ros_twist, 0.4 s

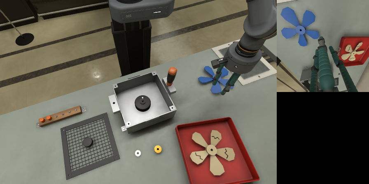R 500 328 99, 6 2 -100, 72 70 5, 50. Base. Camera 807 -63 687, -50 4 -86, 15 99 -4

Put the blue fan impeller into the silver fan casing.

twist: {linear: {x: -0.188, y: 0.093, z: 0.008}, angular: {x: -0.03, y: 0.10, z: 0.40}}
gripper: {position: 0.050}
cmd_vel: {linear: {x: 0.000, y: 0.000}, angular: {z: 0.000}}
